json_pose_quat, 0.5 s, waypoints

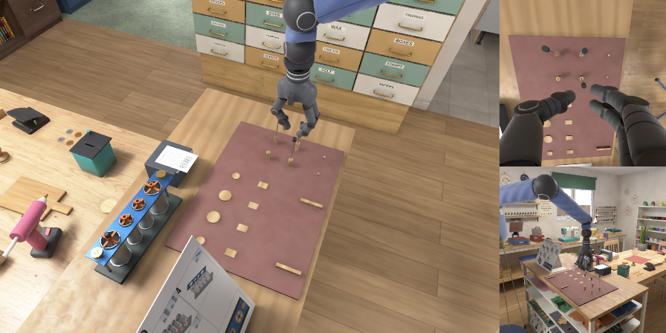R 744 -442 197, -5 -5 -100, -96 -27 6, 24, tips 0 -24 177, 15 22 178, -15 22 178. Base. Camera 366 212 909, 41 -49 -77, -75 -66 2
{"arm": {"position": [0.744, -0.442, 0.197], "rotation": [0.036, 0.798, -0.602, -0.005], "gripper": 0.024, "thumb": [0.000, -0.024, 0.177], "index": [0.015, 0.022, 0.178], "middle": [-0.015, 0.022, 0.178]}, "base": [0.000, 0.000, 0.000]}

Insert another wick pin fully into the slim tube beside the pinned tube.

{"arm": {"position": [0.739, -0.443, 0.149], "rotation": [0.031, 0.796, -0.605, -0.005], "thumb": [0.000, -0.024, 0.176]}}
